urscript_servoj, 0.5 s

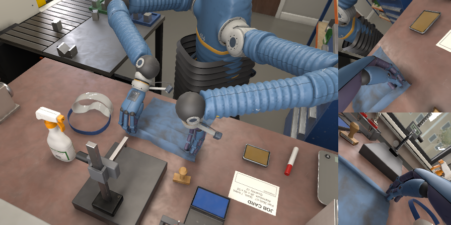R joints 110 -11 -93 83 -124 58 -114, 649 485 28, 16 16 -97, 72 65 23, 0, tips 14 32 144, 23 44 142, 7 46 142, -11 42 138. L joints 21 110 -13 111 122 -94 -124, 484 649 28, 22 22 -95, 73 61 31, 0, tips 14 -35 143, 23 -48 142, 6 -48 142, -11 -43 138. Torso joints 219. Camera 782 1090 769, -28 -63 -73, -93 37 4
servoj([1.9217, -0.1923, -1.6240, 1.4441, -2.1598, 1.0074, -1.9873]) # right
rq_move(255) # right
set_thumb([0.014, 0.032, 0.144]) # right
set_index([0.023, 0.044, 0.142]) # right
set_middle([0.007, 0.046, 0.142]) # right
set_ring([-0.011, 0.042, 0.138]) # right
servoj([0.3689, 1.9148, -0.2332, 1.9413, 2.1332, -1.6398, -2.1725]) # left
rq_move(255) # left
set_thumb([0.014, -0.035, 0.143]) # left
set_index([0.023, -0.048, 0.142]) # left
set_middle([0.006, -0.048, 0.142]) # left
set_ring([-0.011, -0.043, 0.138]) # left
set_torso([0.219])

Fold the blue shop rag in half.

servoj([1.9062, -0.1851, -1.6352, 1.4651, -2.3060, 0.9635, -1.8928]) # right
rq_move(254) # right
set_thumb([0.016, 0.049, 0.142]) # right
set_index([0.020, 0.034, 0.138]) # right
set_middle([0.006, 0.041, 0.140]) # right
set_ring([-0.011, 0.042, 0.137]) # right
servoj([0.3995, 1.9278, -0.2558, 1.9664, 2.0516, -1.5800, -2.1596]) # left
set_thumb([0.016, -0.051, 0.142]) # left
set_index([0.021, -0.039, 0.138]) # left
set_middle([0.006, -0.044, 0.139]) # left
